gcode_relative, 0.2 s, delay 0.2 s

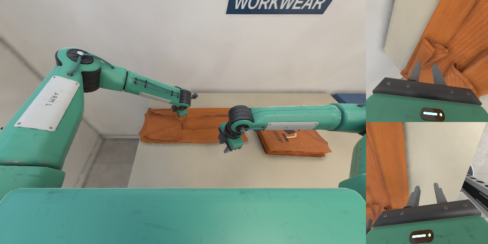R 387 -197 136, -1 -1 -100, -97 -26 1, 37. L 649 34 96, 44 18 -88, -80 -37 -48, 31. Base. Head 0 53. Camera 130 -2 668, 60 0 -80, 0 -100 0

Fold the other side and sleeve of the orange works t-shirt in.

T1 G91 G1 X-1.4 Y-1.7 Z-1.6 A0.1 B0.1 C-4.8 S36.8
T2 G91 G1 X0.0 Y-8.0 Z-6.5 A1.2 B-1.8 C-3.1 S31.0
